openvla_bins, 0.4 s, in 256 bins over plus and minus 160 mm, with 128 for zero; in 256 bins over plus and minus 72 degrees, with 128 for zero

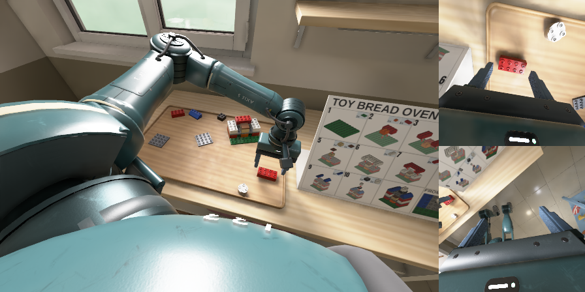R 438 87 145, 0 67 74, 77 47 -43, 110. L 166 69 527, 1 68 74, -94 -25 24, 76. Base. Head 40 48. Camera 495, 0 -67 -74

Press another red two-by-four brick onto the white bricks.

128 128 128 128 128 128 255 128 129 129 128 128 128 177 128 128 128 128 128
